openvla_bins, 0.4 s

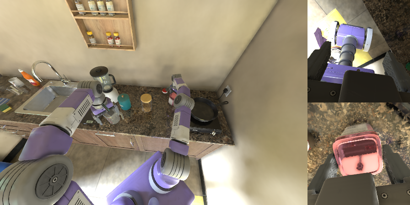R 205 -72 1023, 8 57 82, 61 62 -49, 81. L -257 84 593, 0 63 78, 78 -49 39, 94. Camera 875, 0 -63 -78

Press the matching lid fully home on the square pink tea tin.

128 129 129 128 128 128 253 128 128 128 128 128 128 255
